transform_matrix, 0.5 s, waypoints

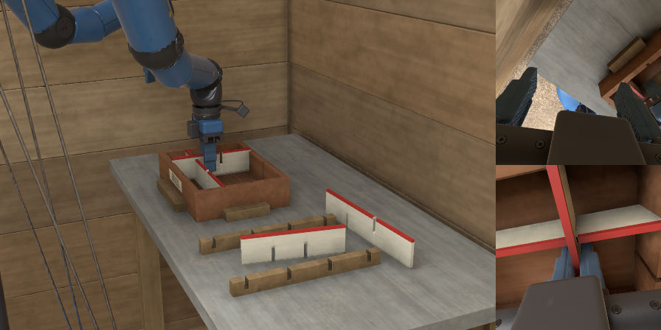R 532 -7 46, 0 1 -100, 50 86 0, 10. L 604 199 216, 0 0 -100, 0 -100 0, 94. Base. Camera -614 -1040 601, 74 59 -34, 62 -79 -2
right matrix: -0.865 0.502 -0.003 0.532 0.502 0.865 0.006 -0.007 0.006 0.003 -1.000 0.046; gripper: 0.010
left matrix: 1.000 -0.001 0.000 0.604 -0.001 -1.000 0.000 0.199 0.000 0.000 -1.000 0.216; gripper: 0.094
base: 0.000 0.000 0.000

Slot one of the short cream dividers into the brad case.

right matrix: -0.865 0.501 0.002 0.531 0.501 0.865 0.004 -0.007 0.001 0.005 -1.000 0.035; gripper: 0.025
